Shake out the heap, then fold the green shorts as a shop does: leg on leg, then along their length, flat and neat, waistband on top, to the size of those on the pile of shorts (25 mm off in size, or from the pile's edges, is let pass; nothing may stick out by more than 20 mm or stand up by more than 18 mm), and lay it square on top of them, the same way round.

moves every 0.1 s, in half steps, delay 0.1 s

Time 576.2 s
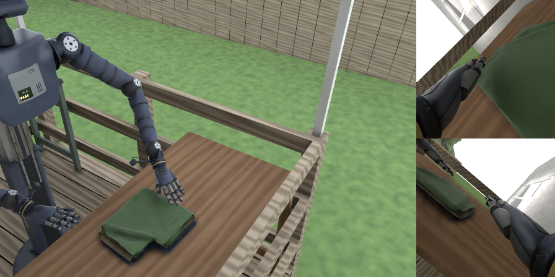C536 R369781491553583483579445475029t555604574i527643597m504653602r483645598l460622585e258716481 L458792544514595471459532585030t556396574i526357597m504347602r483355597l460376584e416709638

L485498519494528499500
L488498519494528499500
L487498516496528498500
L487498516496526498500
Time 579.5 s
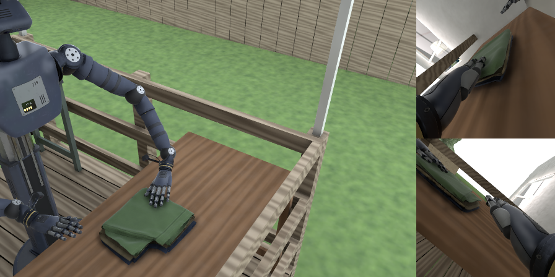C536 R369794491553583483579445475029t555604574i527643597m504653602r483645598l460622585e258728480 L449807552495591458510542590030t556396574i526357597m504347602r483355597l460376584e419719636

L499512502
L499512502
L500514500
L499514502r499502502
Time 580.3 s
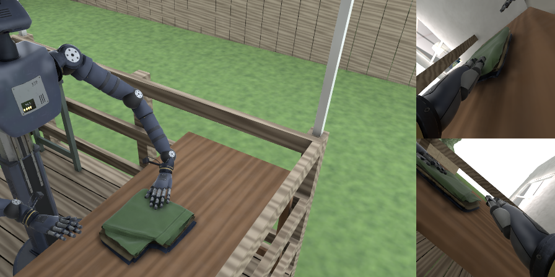C536 R369794491553583483579445475029t555604574i527643597m504653602r483645598l460622585e258728480 L449810552495590456510544589031t555396573i526355595m504345600r482353595l460375583e417722632

L500518504m501504504r500504505l500504503
L498520504t500501502
L498522504t501502503i500503504m500504505r499505506l500504504
Li500504504m500504505l501505505
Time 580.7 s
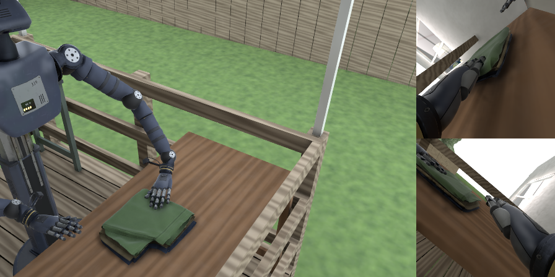C536 R369794491553583483579444475029t555604574i527643597m504653602r483645598l460622585e258728480 L449810552495589455510546588031t556395573i527355595m504345599r482353595l460377583e417723631

L500522504t502503503m500505506r499505506
L500524504i501504504r500506506l500505506
R503498499500500500500 L499524506t500502503i501504505m501505506l500505506
Lt500502504i500505505
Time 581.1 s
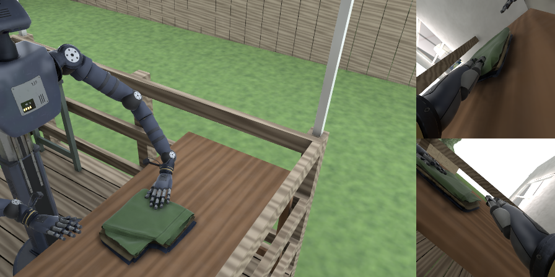C536 R369794491553583483579444475029t555604574i527643597m504653602r483645598l460622585e258728480 L449810551495589454511546588030t556396573i527355595m505346601r483354596l461378586e416723631

L498526508m500505506l500503504
Lr499505506l500502503
hold
L499526506t501503504i500504505m500506506r499506506l500502503
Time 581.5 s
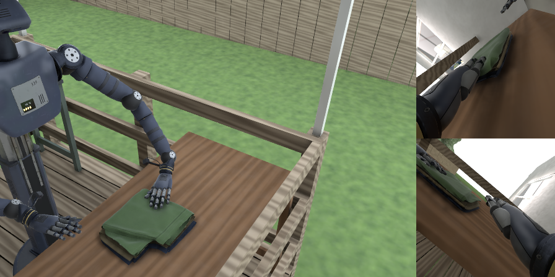C536 R368794491553583483579444475029t555604574i527643597m504653602r483645598l460622585e258728480 L449810552495588453510547588030t556396574i527356596m504346601r482354597l460378586e416724631

hold
Lt500502504r500506506
Li500505505l500502502
Ll499502502
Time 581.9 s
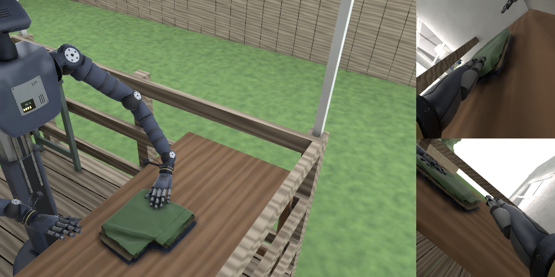C536 R368794491553583483579444475029t555604574i527643597m504653602r483645598l460622585e258728480 L449810551495588453510547588030t556396574i527357597m504347602r482355597l460378587e416724631

Ll500503502
Lt501503504r500506506l500503502
Lt500502503m501505506l500503502
Lr500505506l499500498
L498526508m501505505l499499497
Ll499499496
Lt501502503l499501498
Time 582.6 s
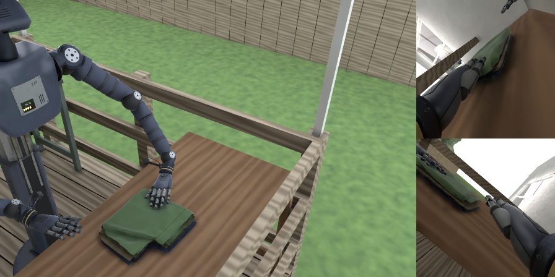C536 R369794491553583483579444475029t555604574i527643597m504653602r483645598l460622585e258728480 L449810551496588453510547588030t555396575i527357597m504347602r482355598l460378587e416723631

Ll499499495
Ll499499497
Li501504505l499497496
Ll500500501
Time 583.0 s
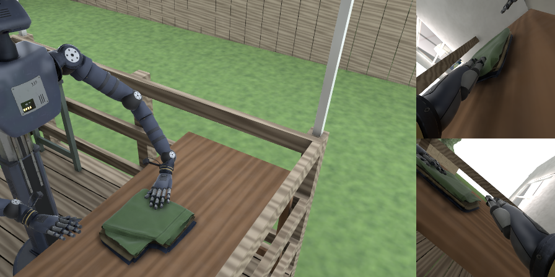C536 R369794491553583483579444475029t555604574i527643597m504653602r483645598l460622585e258728480 L449810552495588454510547588030t556396574i527356596m504346601r482355597l459375580e416723631

L501522507t502503503
L499516506i500505506l501502504
L499510506t501503503r500506507l501502504
L499504506m500506506l500500502
L499498506t501501502m500505506r499506506l501502503
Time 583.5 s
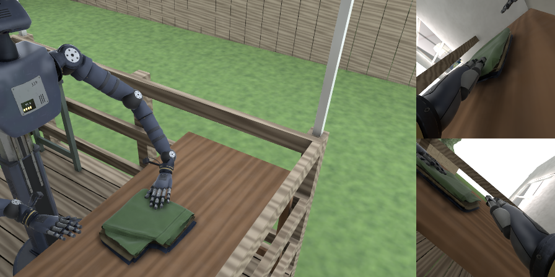C536 R369794491553583483579444475029t555604574i527643597m504653602r483645598l460622585e258728480 L449809552495589455510545589030t556397576i527357598m505347602r483356598l460377584e417722633

L499490506i500503503r499505504
L499484506m500503504l500501501
L501480507t499499499i500501501m500502502r500502501
L502476505t499498498i500499499m501500500r499500500
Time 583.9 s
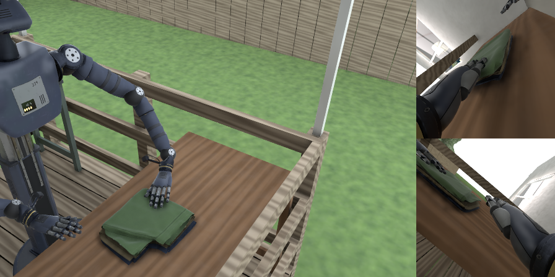C536 R369794491553583483579444475029t555604574i527643597m504653602r483645598l460622585e258728480 L449806553495590457510543590028t557398577i527360601m504351607r482360602l460378586e419719637

L503472504i500497497m500498497r500499499
R500500500 L502470505i500497496m500496495r500497497
L502470513t501500499r501496496
L504472518t500500499m500497497
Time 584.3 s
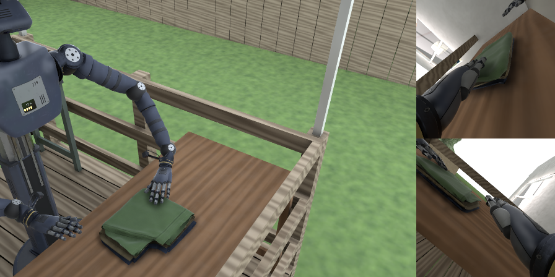C536 R369794491553583483579444475029t555604574i527643597m504653602r483645598l460622585e258728480 L449800554496591458510542590029t556396575i527358598m505348604r482358600l460377585e420714642

L505474521i500499499
L504478522
L504484522497500501500
L506486523
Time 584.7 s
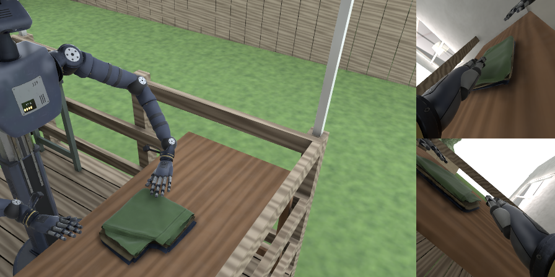C536 R369794491553583483579444475029t555604574i527643597m504653602r483645598l460622585e258728480 L451795559496591458510542590030t556396574i527356597m505346602r482355598l460377585e420711647

L505488525497500501500
L506488523
L506490523497500501500
L507492522
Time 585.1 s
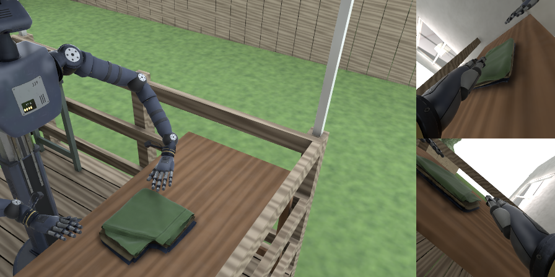C536 R369794491553583483579444475029t555604574i527643597m504653602r483645598l460622585e258728480 L452793564495590456510544589030t556397574i527356597m505346602r482355598l460377585e420709651

L505496521497500501500
L504496518
L505498516
L505498512
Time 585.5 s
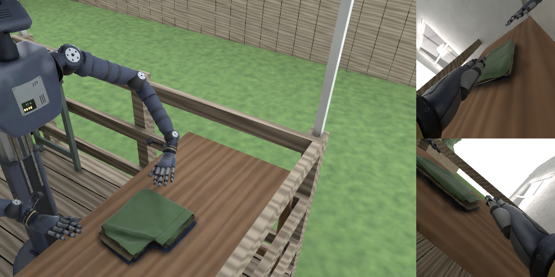C536 R369794491553583483579444475029t555604574i527643597m504653602r483645598l460622585e258728480 L453792568495589455510545589030t556397574i527356597m505346602r482355598l460377585e419709652

L502498505
hold
hold
L502498492503506499500
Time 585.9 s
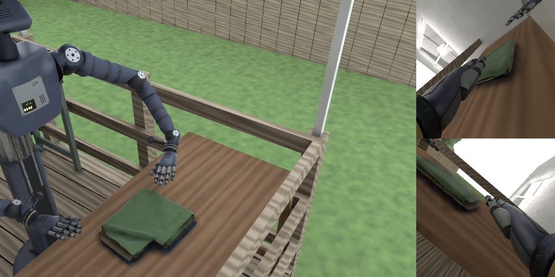C536 R369794491553583483579444475029t555604574i527643597m504653602r483645598l460622585e258728480 L453792569495589455510545589030t556397574i527356597m505346602r482355598l460377585e419709653

L505498487505512498500
L507500483508514497500
L506504480513518498500
L504508479513520498500
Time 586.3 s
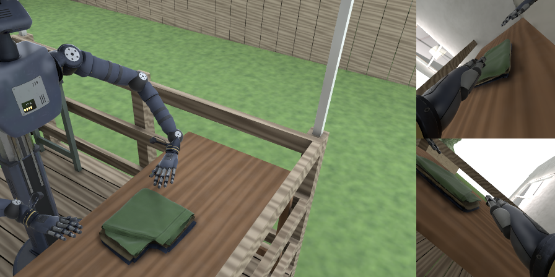C536 R369794491553583483579444475029t555604574i527643597m504653602r483645598l460622585e258728480 L454793566492592461520540590030t556397574i527356597m505346602r482355598l460377585e423708646

L502510483513520498500
L499520488510514498500
L497532492505508498500
L496540495
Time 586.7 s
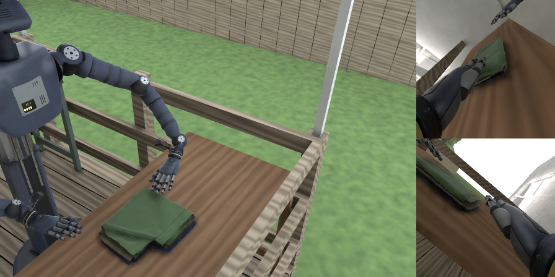C536 R369794491553583483579444475029t555604574i527643597m504653602r483645598l460622585e258728481 L454798563489594469531533589030t556397574i527356597m505346602r482355598l460377585e425710637

L499538497
L500522500
hold
hold
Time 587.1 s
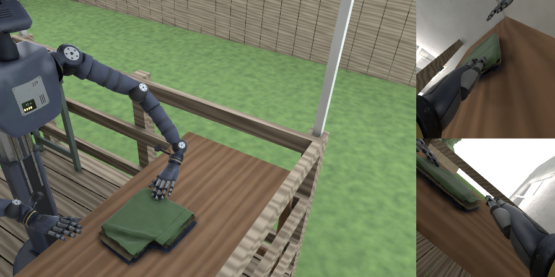C536 R369794491553583483579444475029t555604574i527643597m504653602r483645598l460622585e258728481 L454804563489594469531533589030t556397574i527356597m505346602r482355598l460377585e424714633

hold
L500502500
L500506500
L499510502
L499512502
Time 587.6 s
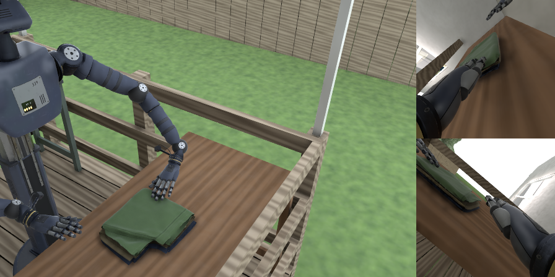C536 R369794491553583483579444475029t555604574i527643597m504653602r483645598l460622585e258728481 L454805563489594469531533589031t556397574i527356597m505346601r482355597l460377585e423715632

L501512503m500501501
L501512503
L499514502
L501514503m500503503
